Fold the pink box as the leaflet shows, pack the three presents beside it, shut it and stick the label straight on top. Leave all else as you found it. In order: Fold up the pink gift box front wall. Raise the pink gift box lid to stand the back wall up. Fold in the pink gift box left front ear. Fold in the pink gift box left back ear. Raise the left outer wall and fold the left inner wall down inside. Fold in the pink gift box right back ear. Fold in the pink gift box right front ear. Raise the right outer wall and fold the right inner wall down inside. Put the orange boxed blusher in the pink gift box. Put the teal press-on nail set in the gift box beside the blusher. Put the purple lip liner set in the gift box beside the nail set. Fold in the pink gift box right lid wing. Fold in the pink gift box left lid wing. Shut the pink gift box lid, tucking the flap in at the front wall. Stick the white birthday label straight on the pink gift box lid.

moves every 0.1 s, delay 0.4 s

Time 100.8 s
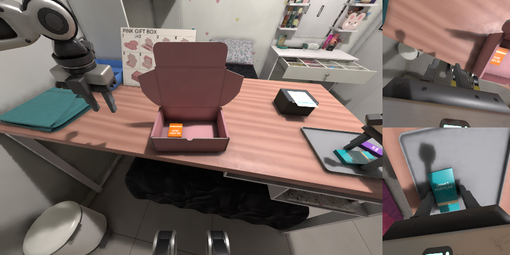C546 R636591307492600501510500600063e629527236 L435558331492599509600509499040e386510279 E500546

R501500500500500500497
hold
R500500500500500500497
hold
R500500500500500500497
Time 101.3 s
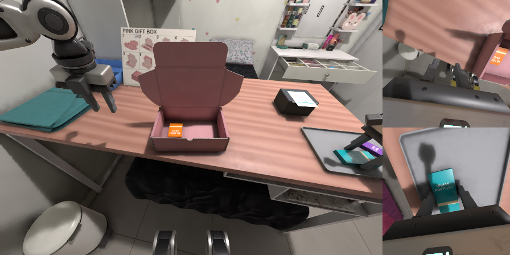C546 R636591307492600501510500600057e629527236 L435558331492599509600509499040e386510279 E500546

hold
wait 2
R499478500
R498456501
R491450502
R481455504500501500500
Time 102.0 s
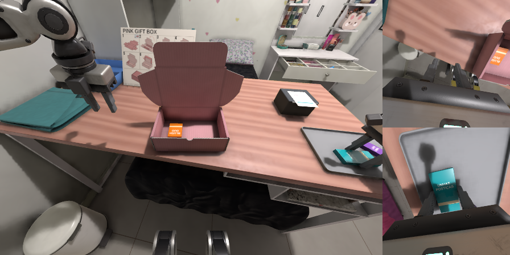C546 R636591307492600501510500600050e629527236 L435558331492599509600509499040e386510279 E500546

R469466507500507500500
R458478509500513500500
R452490511500517501500
R450498511500519501500
R450501511499519500500e498502519
